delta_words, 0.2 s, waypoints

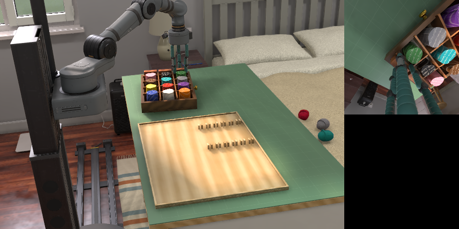R -2 786 2131, -1 100 -1, 6 -1 -100, 46. Base. Camera 861, -2 44 90, 100 5 0

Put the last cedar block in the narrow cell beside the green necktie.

R left 1 up 24 tipaway 0 B500500500
